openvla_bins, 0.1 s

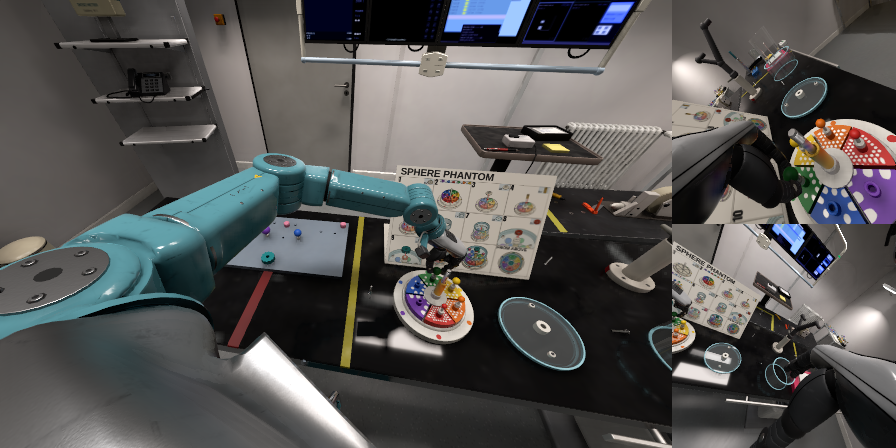R 474 151 45, 0 74 67, 63 -52 58, 96, tips 15 -12 123, 21 106 124, 4 106 125. L 265 118 582, -4 74 67, -100 -2 -4, 9, tips 15 -29 124, 15 -61 126, 7 -44 63. Base. Head 39 42. Camera 569, 0 -74 -67

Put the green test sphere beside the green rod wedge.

128 128 128 128 128 128 255 128 128 128 128 128 128 128 128 128 128 127 128 128 128 128 0 128 133 129 128 124 129 128 128 128 128 128 128 128 128
